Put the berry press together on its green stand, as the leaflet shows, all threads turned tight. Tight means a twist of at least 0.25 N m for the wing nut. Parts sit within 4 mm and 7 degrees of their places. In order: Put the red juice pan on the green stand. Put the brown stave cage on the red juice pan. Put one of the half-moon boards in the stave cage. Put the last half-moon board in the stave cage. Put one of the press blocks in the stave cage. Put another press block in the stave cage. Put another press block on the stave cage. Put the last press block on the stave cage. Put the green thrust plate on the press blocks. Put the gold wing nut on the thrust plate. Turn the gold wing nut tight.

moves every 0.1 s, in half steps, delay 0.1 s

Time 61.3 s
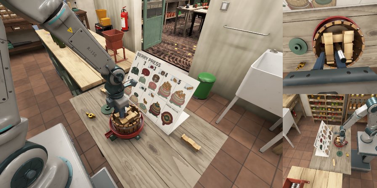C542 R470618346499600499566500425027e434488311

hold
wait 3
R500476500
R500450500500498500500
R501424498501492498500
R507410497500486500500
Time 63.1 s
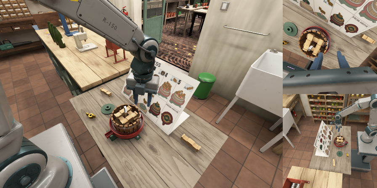C542 R499592338499600499598501478042e436484298

R577530481500462500500
R577530478501460498500
R577528478501460498500
R575526480498462499500e554530523
R576528482498462499500e557532520
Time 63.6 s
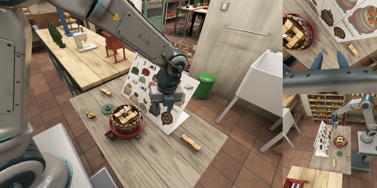C542 R520599332499600500599501513042e451490306

R574530481501462498500e560532512
R577534478501462498500
R575540480501460498500
R571550482500460500500
R567558481500462500500
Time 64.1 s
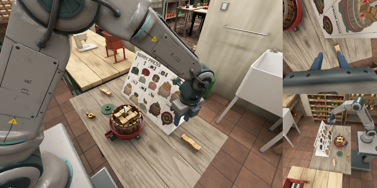C542 R540609327500600500588501547042e467500309

R555568485501466498500
R540572489501472498500
R521560495500482500500
R508542499500492500500
R500520500
